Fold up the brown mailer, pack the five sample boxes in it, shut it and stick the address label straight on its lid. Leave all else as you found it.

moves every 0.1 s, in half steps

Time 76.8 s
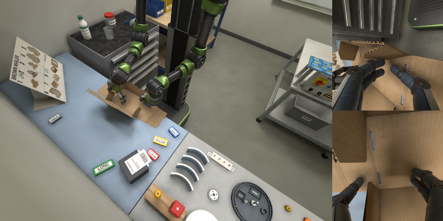C556 R428714420496600491584499446101t500440645i512559646m488557647e464647499 L475710413447574542558567455011t500514645i512486647m488487647e556651457

Li500500501
hold
Li500501500
Li500501499
hold
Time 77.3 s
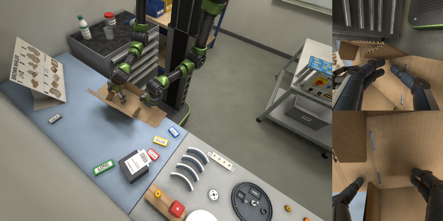C556 R428714420496600491584499446101t500440645i512559646m488557647e464647499 L475710413447574542558567455010t500514645i512487647m488487647e556651457

hold
hold
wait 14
L502498492500490498500
L507496479500472498500
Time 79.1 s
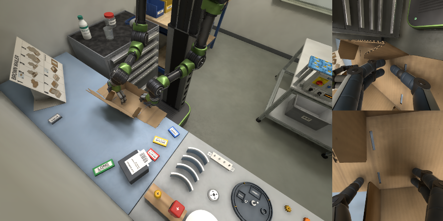C556 R428714420496600491584499446101t500440645i512559646m488557647e464647499 L475710412446574540560567456010t500514645i512487647m488487647e556651457

L514496468500454500500
L523496464500444500500
L530496468500440500500
L536496472498440500500
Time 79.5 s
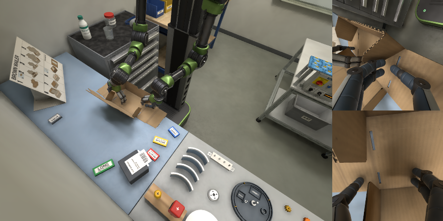C556 R428714420496600491584499446101t500440645i512559646m488557647e464647499 L478709407437574524569567474010t500514645i512487647m488487647e560651460

L542498479498440500500
L547498487500440500500
L552500496500440500500
L554500505500440500500
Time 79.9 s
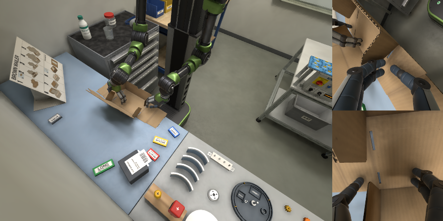C556 R428714420496600491584499446101t500440645i512559646m488557647e464647499 L487709403433574498574567503010t500514645i512487647m488487647e566651468

L563500505500452500500
L573496497500470500500
L565494493
L543496494
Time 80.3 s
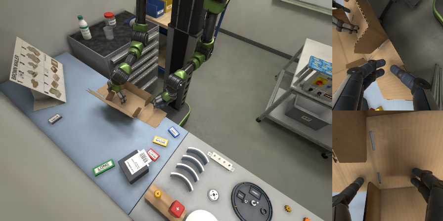C556 R428714420496599491584499446101t500440645i512559646m488557647e464647499 L498708403434574486572567516010t500514645i512487647m488487647e572649477

hold
hold
hold
hold
R502518507 L511498530489482512500t500508500i500491500m500492500
